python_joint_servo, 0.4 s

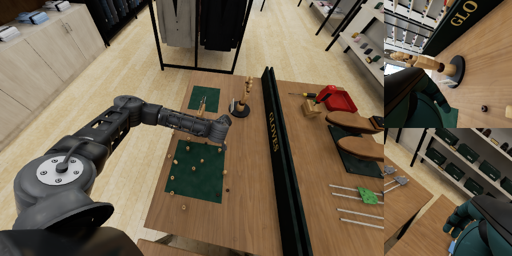R joints 36 106 -28 131 -110 78 -103, 422 -458 1123, 0 1 -100, 76 -65 0, 56, tips 15 11 124, 24 82 125, 6 82 125, -10 41 66. L joints 52 51 -74 103 12 -80 48, 584 328 882, 7 54 -84, -100 1 -7, 18, tips 15 -24 125, 15 -70 125, 7 -43 74, -10 -40 66. Torso joints 368. Base. Head 53 56. Camera 203 57 1521, 34 45 -83, 80 -60 0
right.servo_j([0.633, 1.844, -0.488, 2.279, -1.919, 1.367, -1.799])
right.gripper.move(0.056)
right.move_thumb(0.015, 0.011, 0.124)
right.move_index(0.024, 0.082, 0.125)
right.move_middle(0.006, 0.082, 0.125)
right.move_ring(-0.010, 0.041, 0.066)
left.servo_j([0.909, 0.897, -1.285, 1.799, 0.215, -1.388, 0.846])
left.gripper.move(0.018)
left.move_thumb(0.015, -0.024, 0.125)
left.move_index(0.015, -0.070, 0.125)
left.move_middle(0.007, -0.043, 0.074)
left.move_ring(-0.010, -0.040, 0.066)
torso.move(0.368)
base.move(0.000, 0.000, 0.000)
head.move(0.926, 0.979)

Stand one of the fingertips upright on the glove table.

right.servo_j([0.634, 1.845, -0.489, 2.278, -1.917, 1.366, -1.800])
left.servo_j([0.896, 0.703, -1.224, 1.592, 0.232, -1.552, 1.019])
left.move_thumb(0.015, -0.023, 0.125)
left.move_middle(0.007, -0.043, 0.075)
